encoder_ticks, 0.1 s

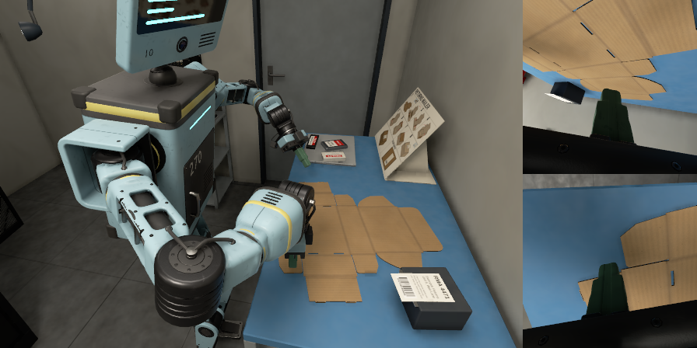R joints 92 49 -97 117 81 -83 63, 381 -210 70, 0 -1 -100, -12 99 -1, 0. L joints 59 72 -65 136 54 -44 34, 401 201 132, 54 -51 -67, 61 78 -9, 0. Torso joints 513. Base. Camera 408 -733 672, -16 83 -53, 99 16 -4
3098,2600,949,3382,2972,1108,2760,0,2720,2871,1310,3592,2660,1544,2429,0,513,0,0,2048

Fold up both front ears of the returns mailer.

3108,2600,938,3384,2975,1114,2761,0,2809,2812,1223,3571,2728,1447,2559,0,513,0,0,2048
